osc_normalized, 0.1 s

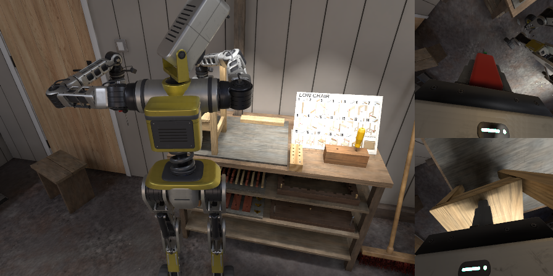R 563 -56 996, -2 -7 -100, -29 -95 7, 0. L 355 339 1077, 0 0 -100, -87 -50 0, 42. Base. Camera -871 -172 1620, 84 7 -53, 5 -100 -4

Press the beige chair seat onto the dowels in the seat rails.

[-0.001, -0.002, -0.003, 0.000, 0.000, 0.000, 1.00, 0.000, 0.000, 0.000, 0.000, 0.000, 0.000, 0.42, 0.000, 0.000, 0.000]
